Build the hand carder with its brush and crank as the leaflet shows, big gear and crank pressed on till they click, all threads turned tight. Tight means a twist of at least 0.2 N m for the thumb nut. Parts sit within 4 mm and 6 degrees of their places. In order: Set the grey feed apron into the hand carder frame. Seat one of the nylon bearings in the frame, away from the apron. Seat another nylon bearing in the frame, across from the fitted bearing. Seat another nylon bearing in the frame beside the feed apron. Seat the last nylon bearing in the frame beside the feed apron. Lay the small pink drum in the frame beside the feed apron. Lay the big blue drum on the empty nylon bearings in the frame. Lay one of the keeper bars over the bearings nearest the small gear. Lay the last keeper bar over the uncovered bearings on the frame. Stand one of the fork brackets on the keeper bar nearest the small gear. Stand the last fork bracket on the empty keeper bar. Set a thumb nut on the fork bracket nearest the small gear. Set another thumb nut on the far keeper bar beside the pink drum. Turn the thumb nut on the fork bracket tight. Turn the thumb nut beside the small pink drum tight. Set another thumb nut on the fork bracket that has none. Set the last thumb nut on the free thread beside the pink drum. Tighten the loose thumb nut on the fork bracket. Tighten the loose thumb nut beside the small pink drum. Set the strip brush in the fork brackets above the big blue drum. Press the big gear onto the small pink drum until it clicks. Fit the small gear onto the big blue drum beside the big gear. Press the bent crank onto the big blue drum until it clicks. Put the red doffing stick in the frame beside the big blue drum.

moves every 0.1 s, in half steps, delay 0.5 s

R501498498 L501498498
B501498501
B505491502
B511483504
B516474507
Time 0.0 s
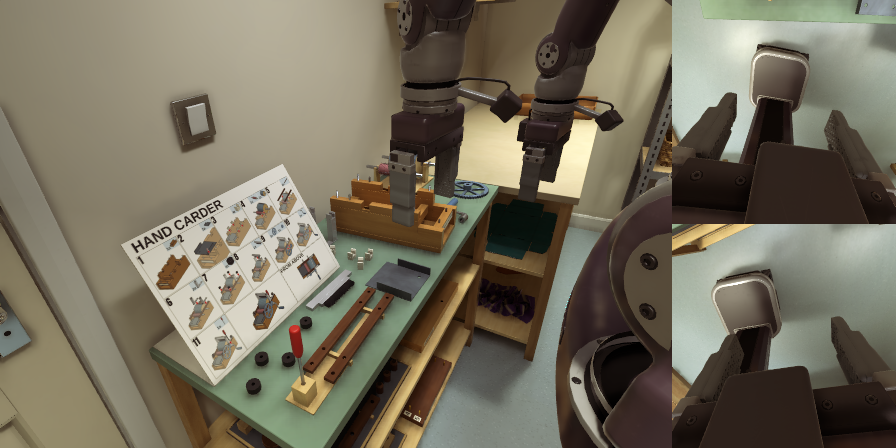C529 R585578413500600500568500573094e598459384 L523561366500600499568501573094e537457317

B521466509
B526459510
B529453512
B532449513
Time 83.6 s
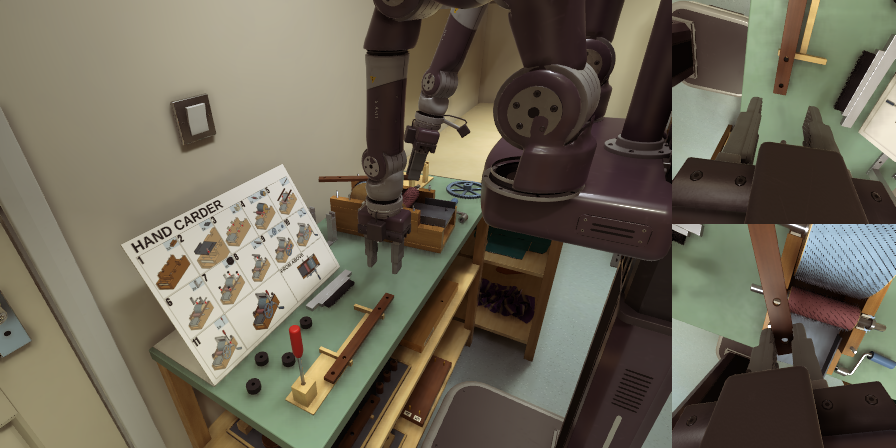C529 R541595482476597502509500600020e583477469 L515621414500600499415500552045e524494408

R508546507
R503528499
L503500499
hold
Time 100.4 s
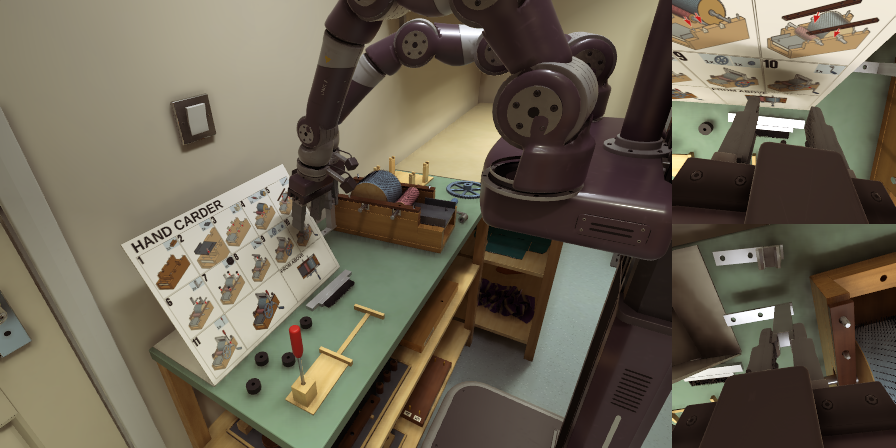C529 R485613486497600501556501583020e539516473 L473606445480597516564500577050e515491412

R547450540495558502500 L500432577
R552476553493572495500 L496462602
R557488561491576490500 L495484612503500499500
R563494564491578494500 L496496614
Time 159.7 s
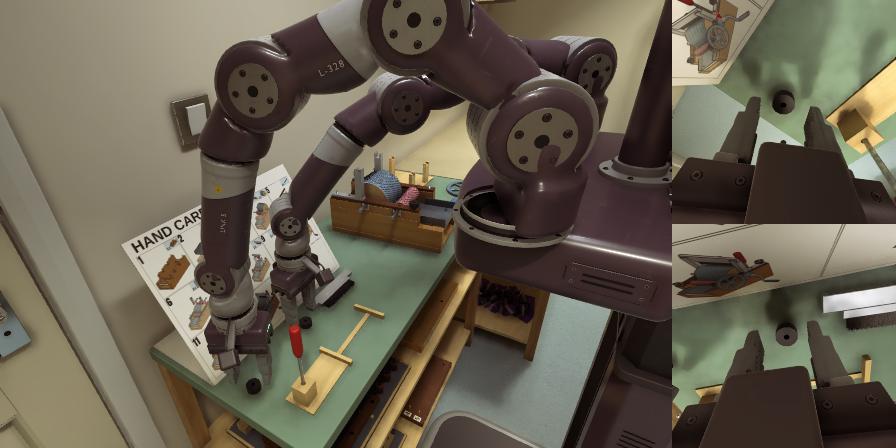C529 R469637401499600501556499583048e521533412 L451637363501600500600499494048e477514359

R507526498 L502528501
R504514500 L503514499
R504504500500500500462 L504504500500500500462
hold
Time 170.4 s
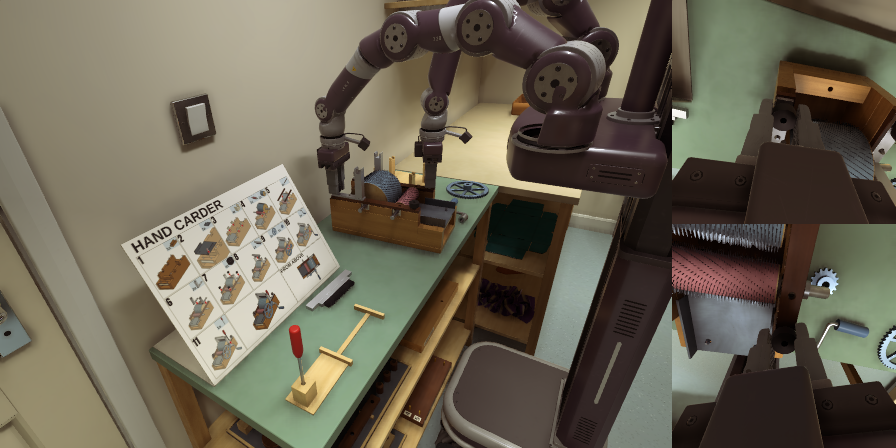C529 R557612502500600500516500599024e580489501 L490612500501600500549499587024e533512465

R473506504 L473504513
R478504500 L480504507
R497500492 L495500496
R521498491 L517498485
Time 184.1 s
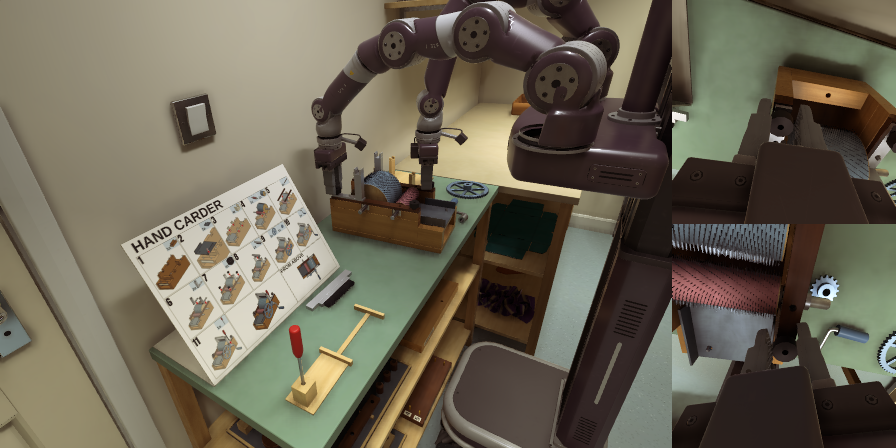C529 R554613503501600500515500599028e579491502 L488612502501600500548500587028e531515466

R500498500500500500473 L502500501500500500473
hold
L502498501
hold
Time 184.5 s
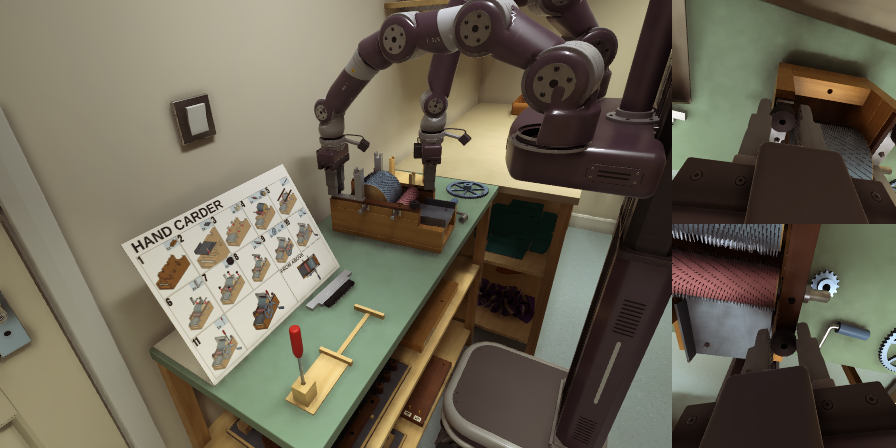C529 R557613502500600500516500599027e580490501 L490612500501600501549499587027e532512465

R503498499500502500500 L502498501500502500500
R503498499500516500500 L502498501500516500500
R503498499500530500500 L502498501500530500500
R503498499500524500500 L502498501500522500500
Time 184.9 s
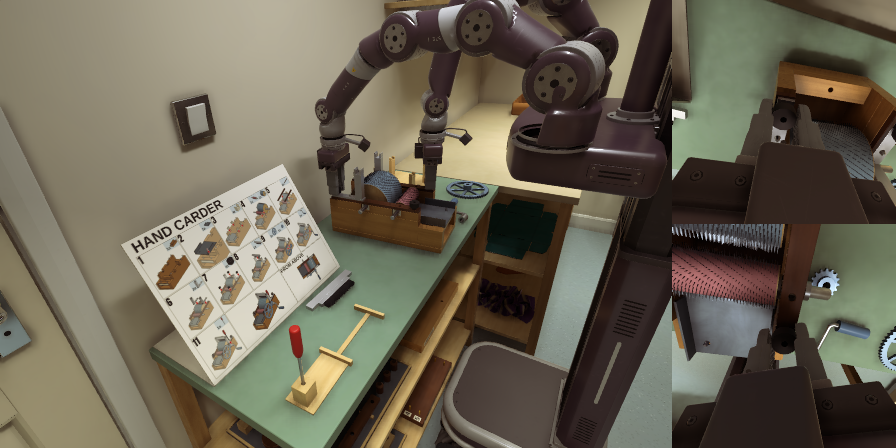C529 R557613502500600500516500599024e580490501 L491612500501600501549499587024e533512465

L502498501500510500500
hold
hold
L502498501500518500500
L502498501501530503500
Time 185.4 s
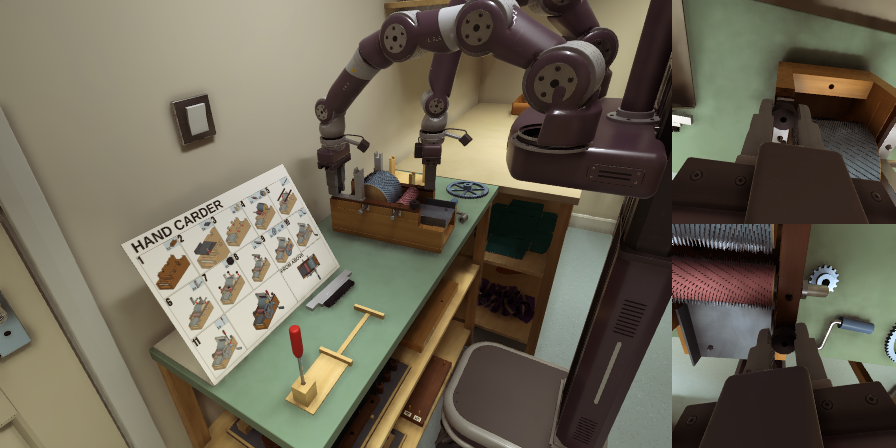C529 R557613502500600500526500597024e580490501 L491612500501600501557499582024e532512465

L502498501501524503500
hold
hold
R503498499500510500500 L502498501500512500500
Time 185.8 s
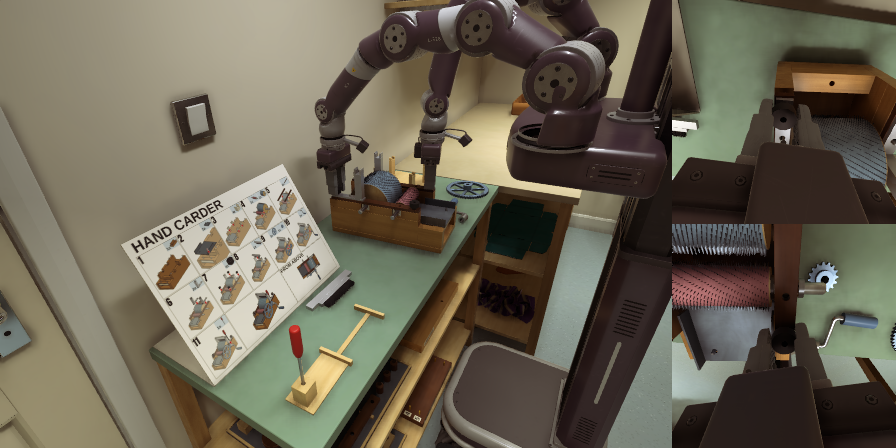C529 R557613502500600500529500596024e580490501 L491612500501600500560499580024e532512465

R503498499500518500512 L502498501500520500512
R503498499500516500500
L502498501500506500500
L503498499
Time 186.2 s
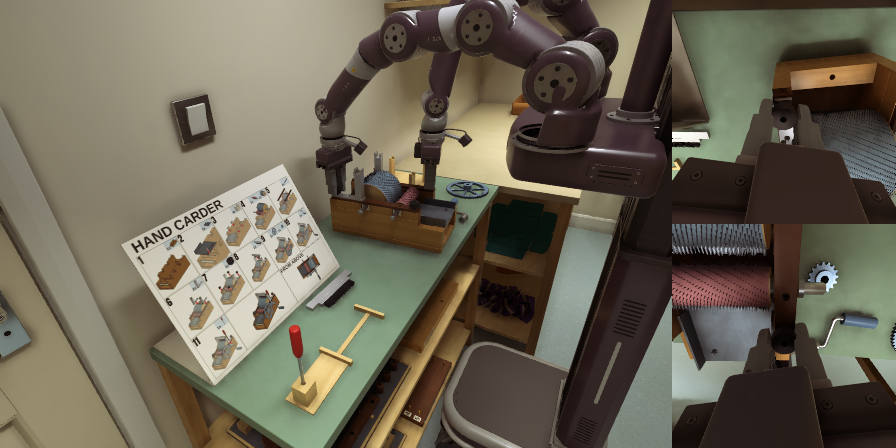C529 R557613502500600500530500596024e580490501 L491612500501600501571499570024e533512465

R502494501 L503494499
R502470501 L503470499
R500440500 L501448492500504500500
R497410501 L492452454500520500500
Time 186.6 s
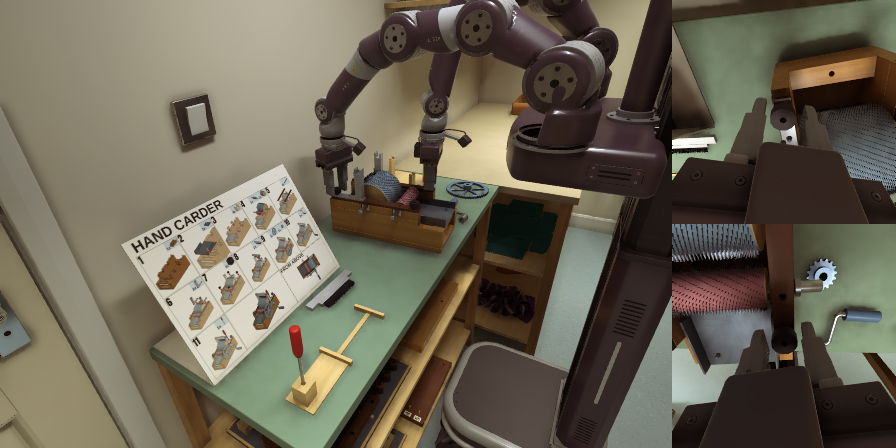C529 R557613502500600500537500593036e580490501 L490612500501600501577499564036e532512465

R483396504500500504500 L485472412499538502500
R441414513505496519500 L478488388499548502500
R400444525511494537500 L474496380500552500500
R374468532515494549500 L472500379498552499500
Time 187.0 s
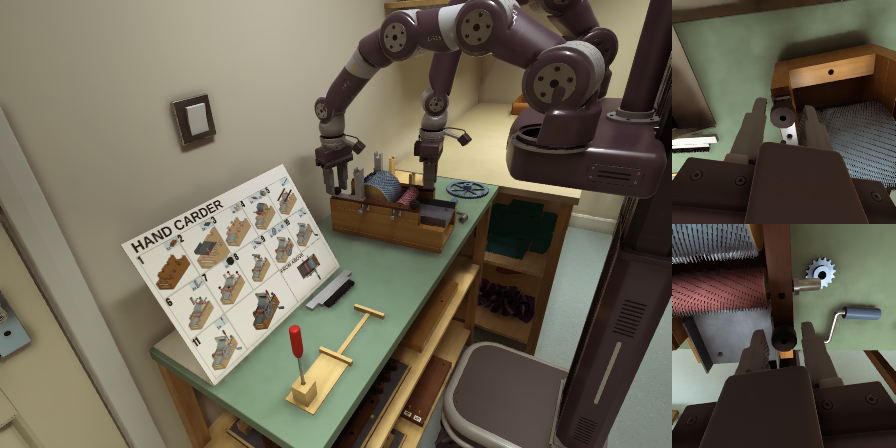C529 R557610502500600500538500592036e581488501 L490610500501600500577499563036e533510465

R366478529514494553500 L472500379497552501500
R367476516505490552500 L475500378497554501500
R370468502498486549500 L477498377497554501500
R372462486494482549500 L475498378497554501500
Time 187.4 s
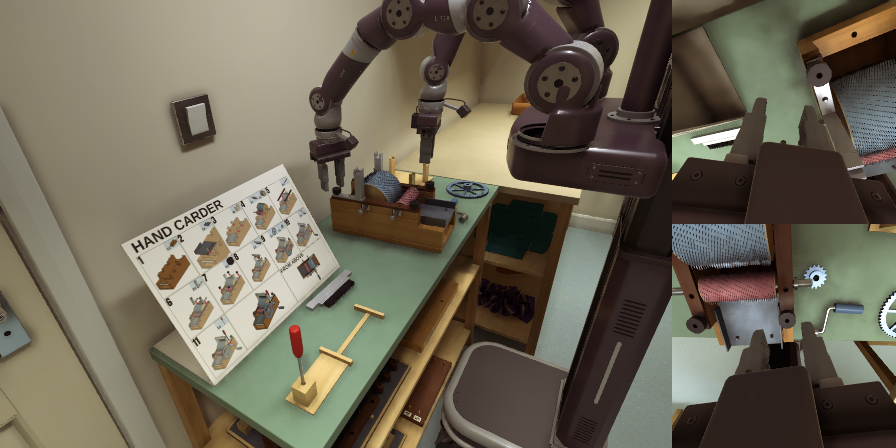C529 R551592503494600501537501593036e591475501 L488603485500600501590500543036e532500456

R375456468487476549500 L475500378497554501500
R385450444478466549500 L475502378497554501500
R403448423471458547500 L478508382497554501500
R434452405464450537500 L481528396497548501500
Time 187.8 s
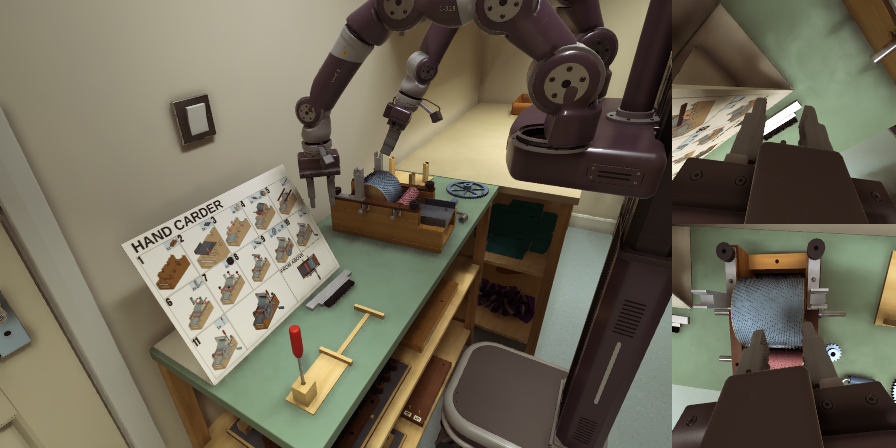C529 R523586508459591507531507595036e589478501 L482604459501600501600499505036e527496441

R466462394460444525500 L485550417497538501500
R502478396460438508500 L490574449497522501500
R537492405462434493500 L495588474
R569508424467434480500 L499594491
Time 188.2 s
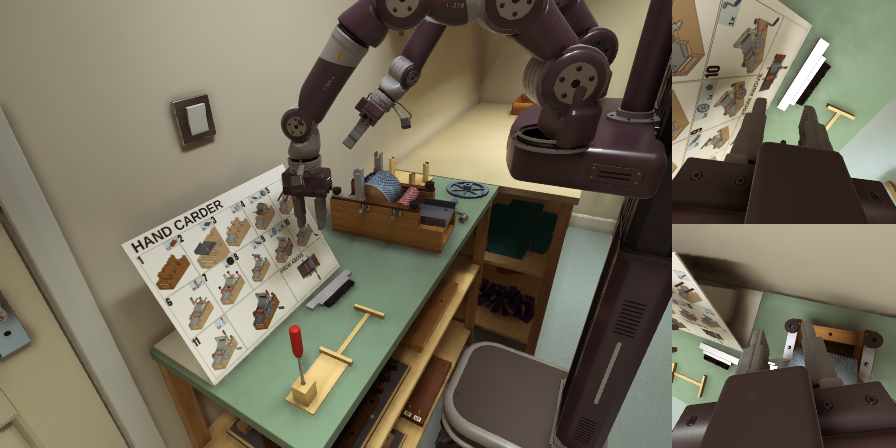C529 R496578501431572489509523597036e581483503 L476604434500600501594500466036e524496427

R591520443476436469500 L503592499
R609528468485440457500 L504578501
R618532491492442450500 L502558501
R616534516502450447500 L503530499
